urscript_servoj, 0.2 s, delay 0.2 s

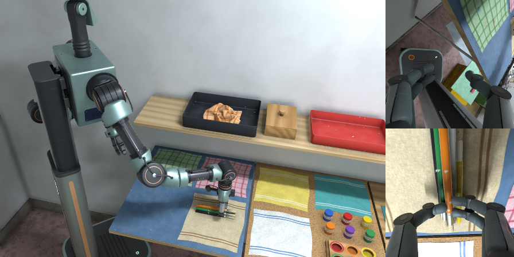R joints 9 33 72 33 -83 -58, 447 -482 804, 1 1 -100, 67 74 1, 6, tips 0 -13 129, 12 11 130, -12 11 130. L joints -48 -7 126 31 -74 80, 187 92 834, 14 -54 -83, 1 -84 55, 59, tips 0 39 146, 12 -38 146, -12 -38 146. Torso joints 810. Base. Camera -216 -1330 1975, 42 71 -56, 87 -49 2
servoj([0.1593, 0.5779, 1.2494, 0.5822, -1.4551, -1.0147]) # right
rq_move(242) # right
set_thumb([0.000, -0.013, 0.129]) # right
set_index([0.012, 0.011, 0.130]) # right
set_middle([-0.012, 0.011, 0.130]) # right
servoj([-0.8442, -0.1137, 2.1989, 0.5330, -1.2840, 1.3988]) # left
rq_move(135) # left
set_thumb([0.000, 0.039, 0.146]) # left
set_index([0.012, -0.038, 0.146]) # left
set_middle([-0.012, -0.038, 0.146]) # left
set_torso([0.810])
set_base([0.000, 0.000, 0.0000])

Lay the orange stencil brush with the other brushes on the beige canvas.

servoj([0.1583, 0.5765, 1.2478, 0.5811, -1.4531, -1.0149]) # right
rq_move(247) # right
set_thumb([0.000, -0.012, 0.129]) # right
set_index([0.012, 0.010, 0.130]) # right
set_middle([-0.012, 0.009, 0.129]) # right
set_base([0.000, 0.000, -0.0007])
